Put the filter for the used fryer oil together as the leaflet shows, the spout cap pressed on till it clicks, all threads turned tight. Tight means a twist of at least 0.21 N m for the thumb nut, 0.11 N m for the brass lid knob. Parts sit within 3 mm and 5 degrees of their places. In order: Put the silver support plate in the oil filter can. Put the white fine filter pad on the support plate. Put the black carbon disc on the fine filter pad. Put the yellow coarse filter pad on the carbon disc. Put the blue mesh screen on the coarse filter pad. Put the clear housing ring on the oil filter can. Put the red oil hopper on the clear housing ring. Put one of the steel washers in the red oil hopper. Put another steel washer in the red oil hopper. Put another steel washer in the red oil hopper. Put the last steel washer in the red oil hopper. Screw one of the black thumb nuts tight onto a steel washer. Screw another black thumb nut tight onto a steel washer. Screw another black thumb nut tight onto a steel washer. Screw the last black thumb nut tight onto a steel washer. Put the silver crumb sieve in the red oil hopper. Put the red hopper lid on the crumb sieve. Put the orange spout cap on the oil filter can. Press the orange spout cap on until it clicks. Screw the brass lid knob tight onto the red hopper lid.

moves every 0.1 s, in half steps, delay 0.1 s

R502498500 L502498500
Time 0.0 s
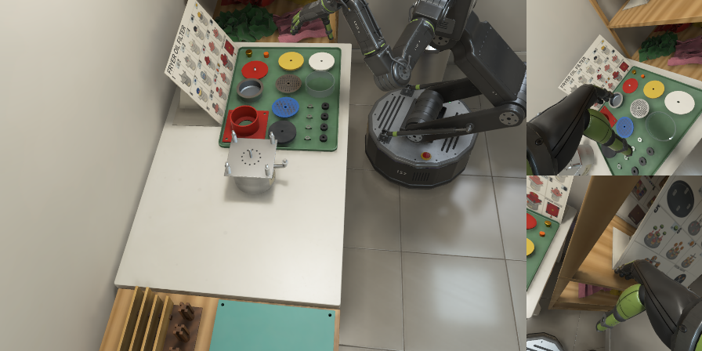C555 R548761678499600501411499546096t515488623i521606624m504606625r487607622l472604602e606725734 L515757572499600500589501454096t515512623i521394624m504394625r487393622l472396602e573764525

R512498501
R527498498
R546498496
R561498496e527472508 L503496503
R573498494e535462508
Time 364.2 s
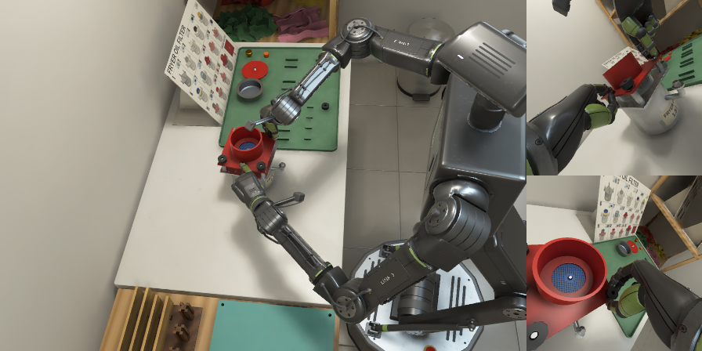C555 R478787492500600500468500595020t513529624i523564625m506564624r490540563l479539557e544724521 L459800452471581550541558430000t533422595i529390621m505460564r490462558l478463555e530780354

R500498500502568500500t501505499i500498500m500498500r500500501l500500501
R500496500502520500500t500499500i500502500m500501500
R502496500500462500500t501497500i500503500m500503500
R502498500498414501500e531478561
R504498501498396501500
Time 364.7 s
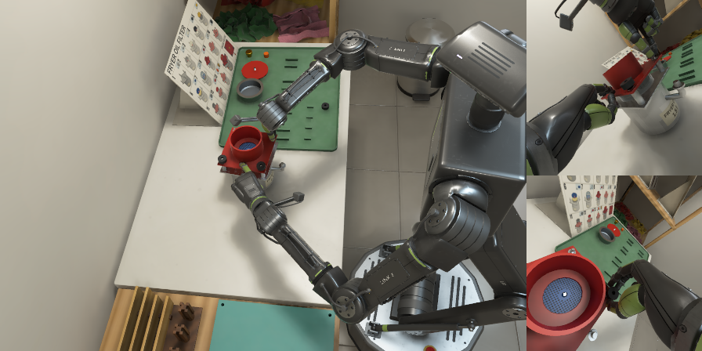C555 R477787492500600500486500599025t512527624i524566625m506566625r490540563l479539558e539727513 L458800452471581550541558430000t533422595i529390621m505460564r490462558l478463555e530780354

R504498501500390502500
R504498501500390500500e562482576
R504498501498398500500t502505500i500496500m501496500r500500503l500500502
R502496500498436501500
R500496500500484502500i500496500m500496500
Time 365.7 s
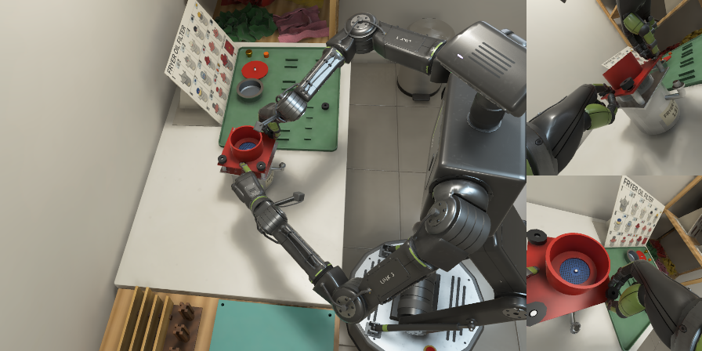C555 R477787492500600499450500587020t512529624i523563625m506565624r490540563l479539557e547724525 L458800452471581550541558430000t533422595i529390621m505460564r490462558l478463555e530780354

R500496502502604499500t504516496i499494499m499492498r500500498 Li499507503
R501496502502568499500t502505499i499498499m500497499r500500501l500500501
R501498502500520500500t500499500i500501500m500501500
R501498502500462502500t500497500i500503500m500503500l500499501e516486530 Li499508503
R502498500500414502500
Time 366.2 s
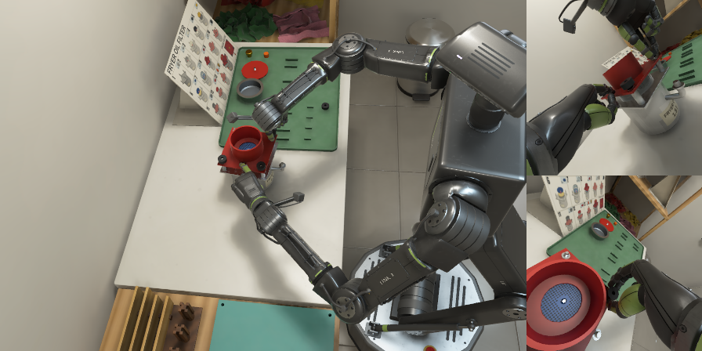C555 R477787492500600500503500600023t511528624i524564625m506566625r490540563l479540556e538728510 L458800452471581551541558430000t533422595i529390621m505460564r490462558l478463555e530780354

R504498501498394500500m500501499
R504498501498390500500m500500499e554480576 Li500507502
R504498501500390500500t501499500i500501500r500500501l500500501
R504498501500398500500t503501500i500496500m500497501r500500503l500500503e561484565
R504498501498434501500
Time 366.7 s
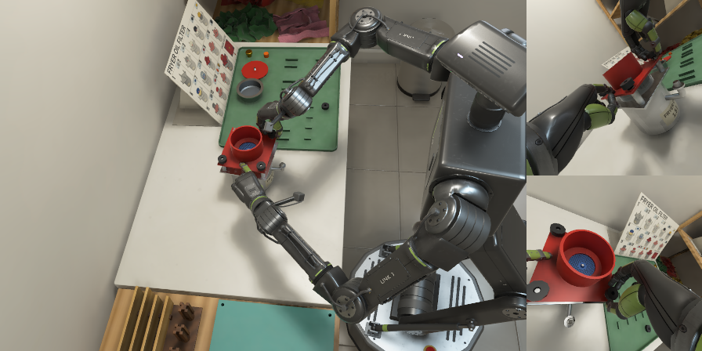C555 R478787493501600501418500557027t512526624i524567625m506568624r491540564l479539557e551722529 L458800452471581550541558430000t533422595i529390621m505460564r490462558l478463555e530779354

R502496499498482501500t502500500m500496501 Li499507502
R500498498500540500500t501503500i500498500m500500499
R499500498500586500500t501510498i499495498m500497498r500501498l500500499e445510444
R499500498502608500500t502518495i498491497m500494497r500500497l500500497
R498498500502612499500t503519494i498491497m500493497l501500497
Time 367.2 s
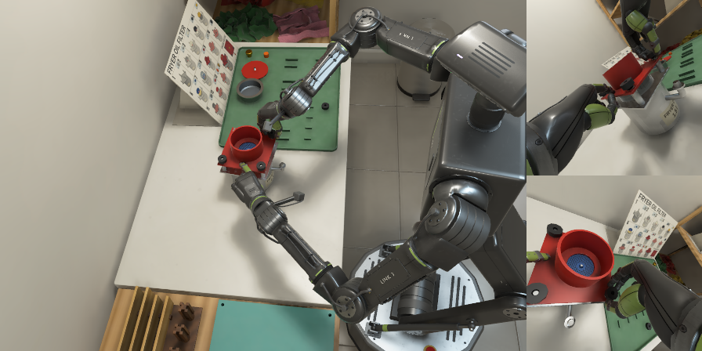C555 R478787493500600500433500575022t513528624i524564625m506564624r491540565l479539559e551722529 L458800452471581550541558430000t533422595i529390621m505460564r490462558l478463555e530780354

R500498500502610499500t505520494i499490497m500492497r500500497e445520417
R500498500502604500500t504516496i499492498m500494498l501500499
R500496500502568500500t501505499i500497499m500498499r500501500l499500500
R500498500500528500500t500498500i499501500m500501500r500500502l499500501
Rt500497500i499503500m500502500
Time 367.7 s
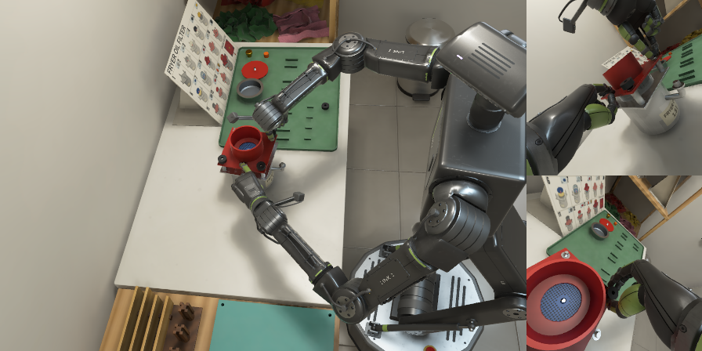C555 R478787492500600500509500600021t512528624i524564625m506565625r491541562l479539556e538728510 L458800452471581550541558430000t533422595i529390621m505460564r490462558l478463555e530780354

hold
Rt501499500i500501500
hold
R502498500500492500500
R502496500500454500500 Li500507503
R504496501500414500500e535478563
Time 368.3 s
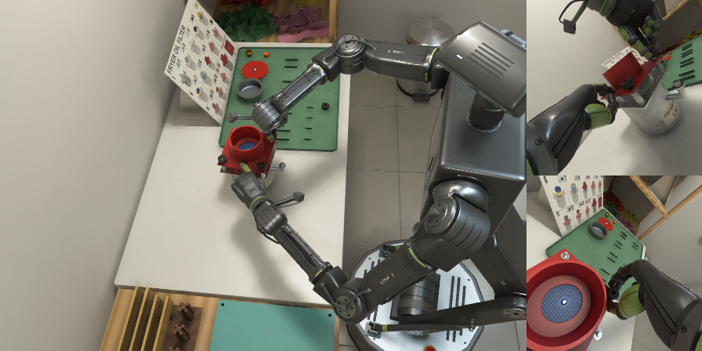C555 R477787492500600500507500600026t512526624i523566625m506567625r491540564l478539557e538728510 L458800452471581550541558430000t533422595i529390621m505460564r490462558l478463555e530780354

R506496501498396501500
R504498501498390501500e556476579
R504500501500390500500 Li499506502
R502498500500398500500t503504501i500496500m500496501r499500502l501500502
R502496500498436501500
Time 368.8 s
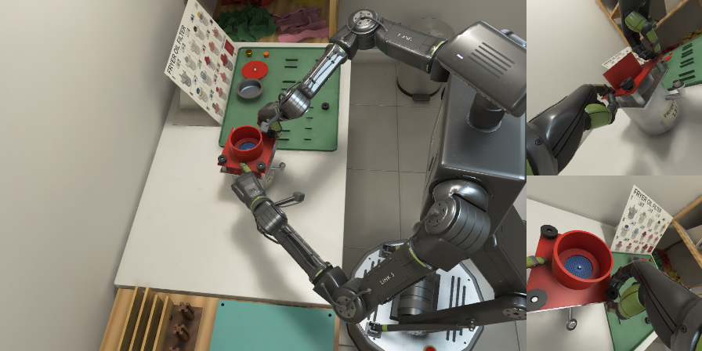C555 R478787492500600501424500565026t512526624i523566625m506567625r491540564l478539557e551722529 L458800452471581550541558430000t533422595i529390622m505460564r490462558l478463555e530780354

R502498500498484501500t502501500
R500500498500540500500t500509497i499496498m500497498e475502476
R499500498500586500500t500517494i499492497m500494496r500500497l500500497
R499498498500608500500t501520494i499491497m500493496e435510427 Li500506501
R500498500502612499500t503520494m500492496
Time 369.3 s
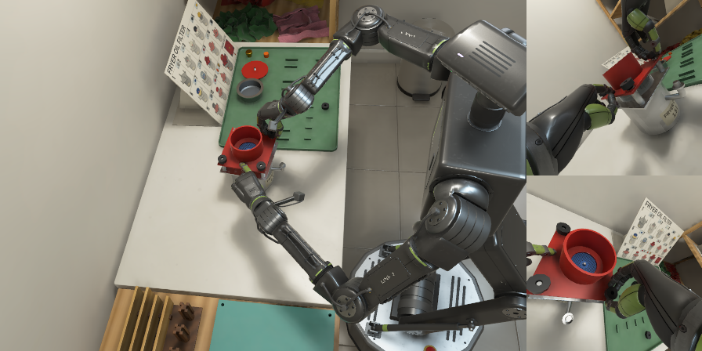C555 R478787493500600500426500567021t513528624i523564625m506565625r490540565l479539559e551723529 L458800452470581550541558430000t533422595i529390622m505460564r490462558l478463555e530779354

R500496500502614499500t505521493i498491497m499490496r500500497l501501498
R500496500502606500500t505516495i499494498m499493497r500500498e452516417
R502496500502568500500t502505499i500498499m500497499r500501500l501500500 Li499508503
R502496500502520500500t500498500i500501500m501501500r500500502l500499501 Li499508503
R501496502500462500500t500497500i500502500m501502500 Li499508503
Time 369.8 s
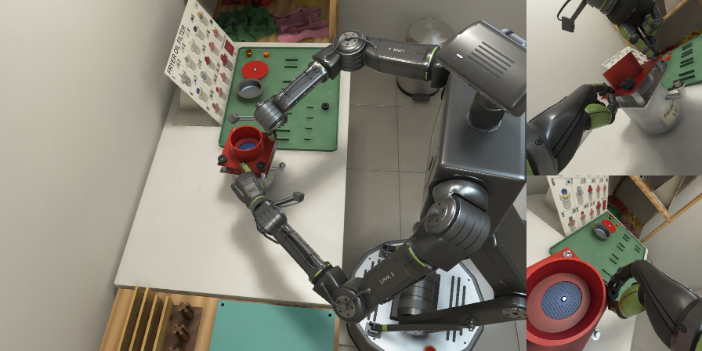C555 R477787492500600500507500600020t511529623i524563625m506565625r490540561l479540555e538726510 L458800452471581550541558430000t533422595i529390621m505460564r490462558l478463555e530779354

R501496502498414500500m500502500e535476563
R504498501498394500500t500499500i500501500
R504498501500392502500e554480576
R504498501500390502500i500501500l500500501
R504498501498398501500t504504501i500497501m500496501r500500503l500500503e561486565
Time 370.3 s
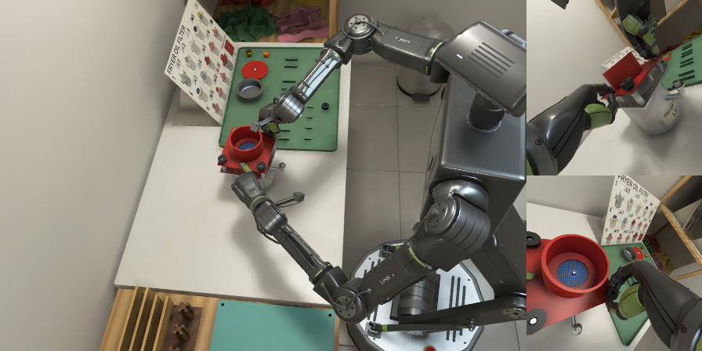C555 R477787492500600500439500579026t511526623i524566625m506568625r490540563l479539556e547722525 L458800452471581550541558430000t533422595i529390621m505460564r490462558l478463555e530780354

R502498500498434501500t504499501
R500496500500482500500i499502500m500495500
R500500498500542500500t502508498i499497498m500497498r500501500
R500500498500588500500t502515496i499494498m500496497r500500497l501500497
R500500498500606500500t502516496i499493498m500495497e438514430
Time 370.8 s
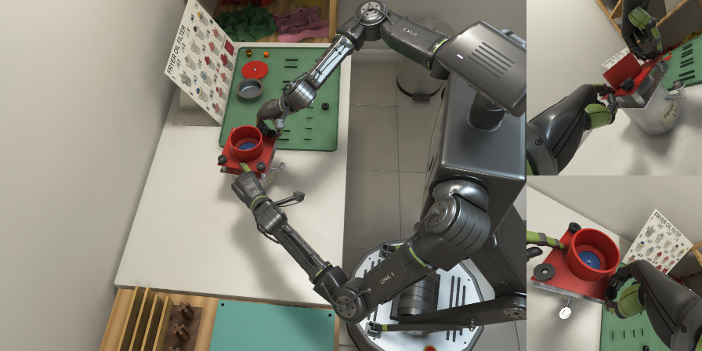C555 R478787493500600500415500552023t515527624i524566625m506564625r490540566l478539559e553721532 L458800453470581550541558430000t533422595i529390621m505460564r490462558l478463555e530780354

R499498498502612499500t503517495i499492498m499493497r500500497
R498498500502614499500t504519495i498491498m499492497r500500497l501501498
R500498500502606500500t503515495i499493498m499494497r500500498l500500498e453522419
R502498500502568500500t502505499i500498499m500498499r500500501l500499500 Li499507503
R502498500500520500500t501498500i500501500m501501500l500499501
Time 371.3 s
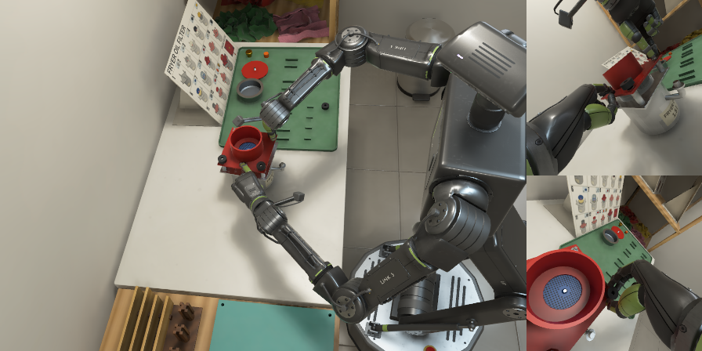C555 R478787492500600500497500600020t513529624i523564625m506564624r490540561l479540555e539726512 L458800452471581550541558430000t533422595i529390621m505460564r490462558l478463555e530780354

R502498500500462500500t501497500i500503500m501502500
R502498500500416500500i500502500
R502498500498396501500m500501500e548476577 Li499507502
R502496500498390501500 Li499506502
R504498501500390500500e561482574
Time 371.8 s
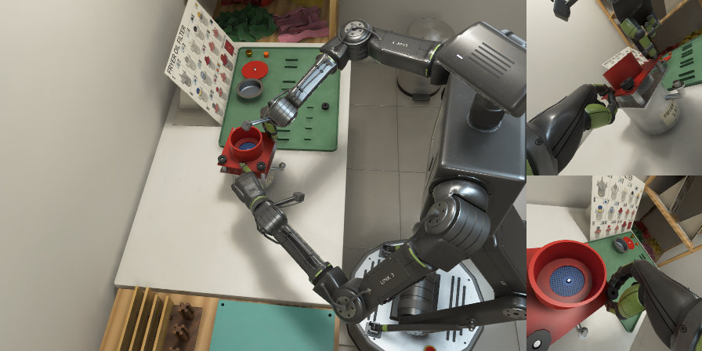C555 R477787492500600500457500590026t514526624i524567625m507567625r490540563l479539556e544723521 L458800452471581551541558430000t533422595i529390622m505460564r490462558l478463555e530780354

R502498500500400502500t501503501i500497501m500496501r500500503l500500504 Li500507502
R502498500498434501500
R502498500498482500500t501501500i500496500
R500498500500542500500t501505499m500498499e476500478
R500500498500588500500t501515495i499493497m499494496r500500498l501501498
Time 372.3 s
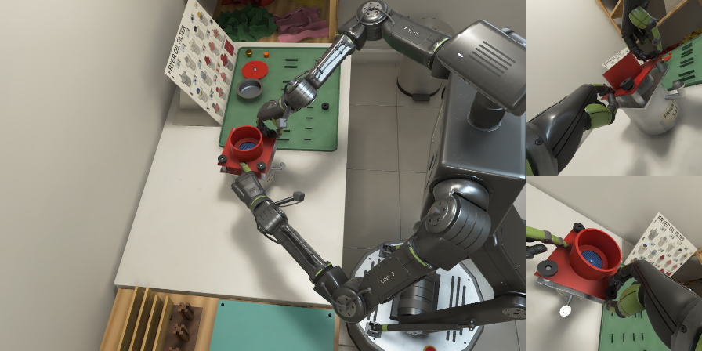C555 R478787493500600500409500542023t515527625i524565626m507565626r490540566l479539560e556721534 L458800452470581550541558430000t533422595i529390621m505460564r490462558l478463555e530779354

R500498498502608500500t502523493i498491497m499490495r500500497
R500498500502612499500t502521493i498492497m499491496l501500497e438518420
R500498500502612499500t503521493i498491497m500490496r500500497l501500497
R500498502502604499500t503516495i499493498m500492497l500500498
R502496500500568500500t501505499i500498500m500497499r500500501l500500501
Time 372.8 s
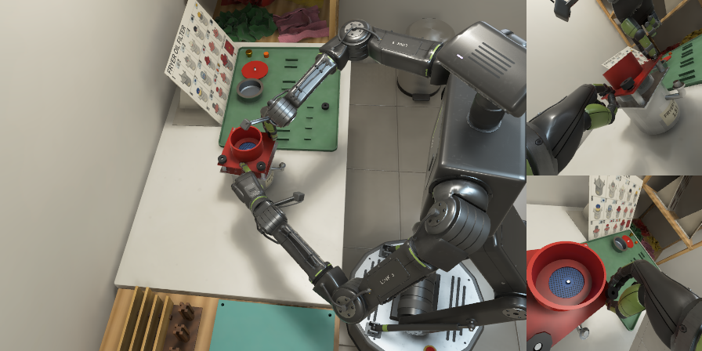C555 R477787492500600500479500598020t513529624i523563625m506564625r490540563l479539557e541725516 L458800452471581550541558430000t533422595i529390621m505460564r490462558l478463555e530780354

R502496500500526500500t500499500i500502500m500501500
R502498500500506500500t500497500i500503500m500502500
R502498500t501498500 Li499507502
hold
hold
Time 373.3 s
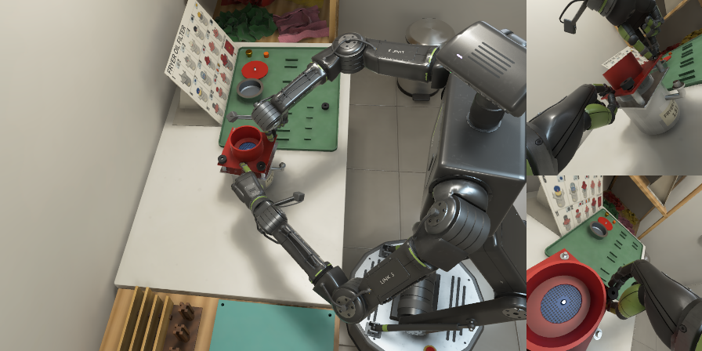C555 R477787492500600500509500600026t513526624i524566625m506567625r490540564l479539558e538727510 L458800452471581550541558430000t533422595i529390621m505460564r490462558l478463555e530780354

R502498500500454500500e515480532
R504498501500408500500 Li499507503
R506498501500392500500
R504498501498390501500i500501500m500501500r500500501l500500501e554478576
R502498500498390501500t501499500i500502500r500500502
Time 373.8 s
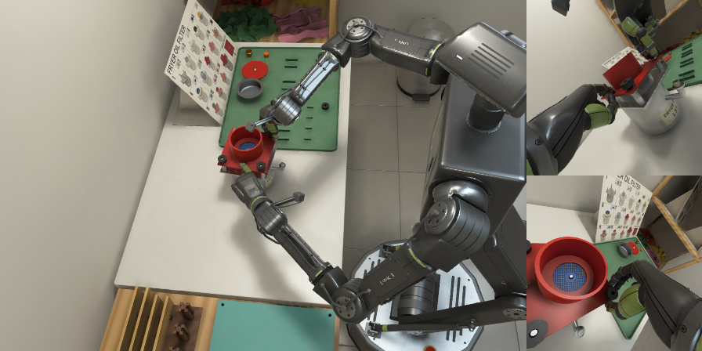C555 R478787492500600501447500585026t514526624i524567625m506567625r490540564l479539558e544723521 L458800452471581550541558430000t533422595i529390621m505460564r490462558l478463555e530780354

R502496500498398501500t501504500i500496500m500495500l500500502
R502498500500436502500i500496500m500495500
R500496500500484502500m500495500
R500498498498542500500t501503499m500498499e471500473
R500500498500588498500t501514496i499494498m500494497r500500498l500500498 Li500507502
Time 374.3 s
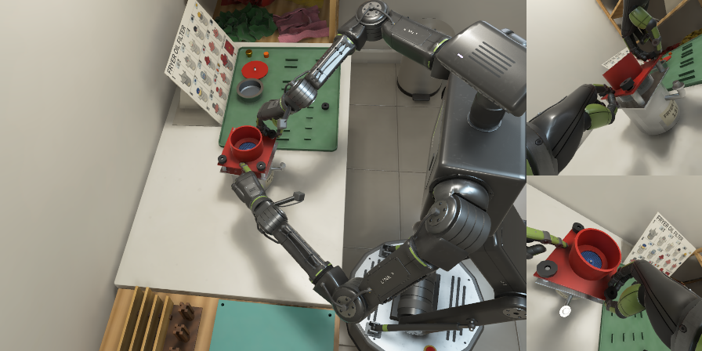C555 R478787493500600500411500546023t515527624i524565625m506564626r490540566l479539560e556721534 L458800452470581550541558430000t533422595i528390622m505460564r490462558l478463555e530780354

R499500498502608499500t503522493i498490497m500490495r500500497
R500498498502612500500t503523493i498490497m500490496l501500497e438522420
R500498500502612500500m499489496r500500497l501501497
R500498500502604500500t503517495i499493498m499492497l501500498
R502498500500568500500t501506499i500498500m500497499r500500501l500500501e469512446
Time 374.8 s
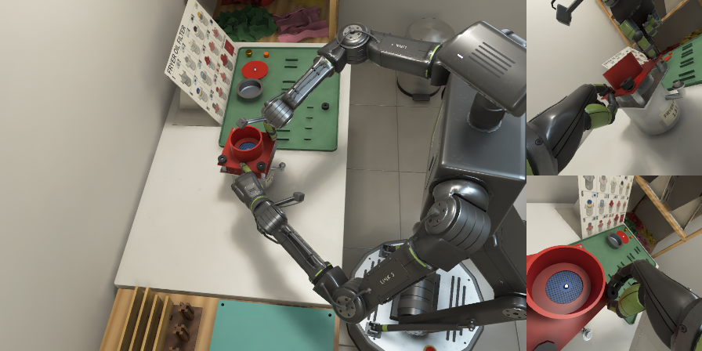C555 R478787492500600500488500599019t513530624i523563625m506564625r491540562l479540556e541725516 L458800452471581550541558430000t533422595i529390621m505460564r490462558l478463555e530780354

R502498500500520500500t500499500i500501500m501501500 Li499507502
R502498500500462500500t500497500i500503500m501503500
R502498500500414500500l500500501
R501498502500394500500e548476577
R504498501498392500500
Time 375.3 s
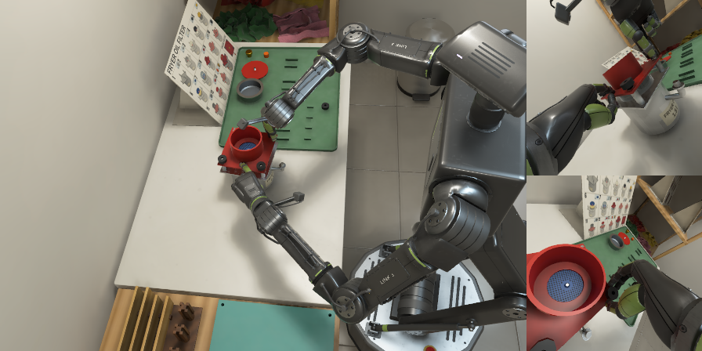C555 R477787492500600500466500594026t513526624i524567625m506567625r491540563l479539558e541725517 L458800452471581550541558430000t533422595i529390621m505460564r490462558l478463555e530780354

R504498501498392500500e562480576
R502496500498398501500t502504500i500496500m500495500r500500503l500500502
R502498500500434502500
R502498500500482502500i500496500
R500500498498542500500t501505499i499498499m500498499r499500500 Li500507502
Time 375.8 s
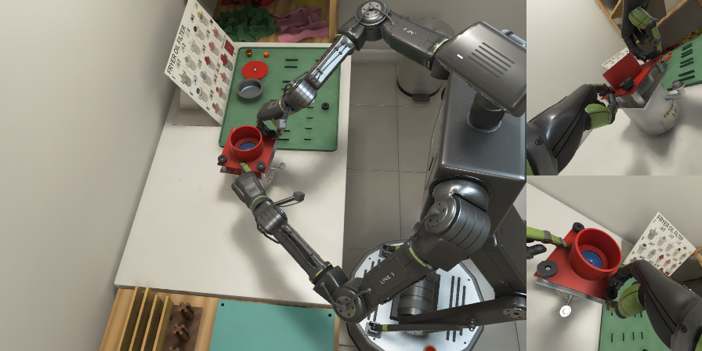C555 R478787493500600501409500542023t514528624i524566625m507565626r491540566l479539559e555721534 L459800453471581550541558430000t533422595i528390621m505460564r490462558l478463555e530780354

R500500498500588500500t501515496i499493498m499494497r500500497l500500498e445508444
R500498498502606500500t503524492i498489496m499490495l501500497
R500498500502612500500t503522493i499490497r500500497
R500498500500614498500t504522493i498490497m500490496r500500497l501501497e445522417
R500498500500606498500t503516495i499493498m500493497l500500498
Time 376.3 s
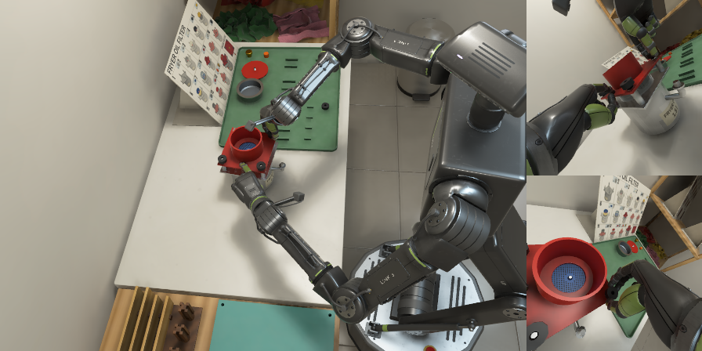C555 R478787492500600500469500595020t513529624i524564625m506564625r490540563l479539557e544724521 L458800452471581550541558430000t533422595i529390621m505460564r490462558l478463555e530780354

R500498500502566500500t501506499i499498500m500497500r500500501l500500501 Li500508503
R502498500502520500500t501499500i500501500m500501500
R502498500500462500500t501497500i500503500m500502500
R502498500500416500500m500502499e530478556
R502498500500396502500
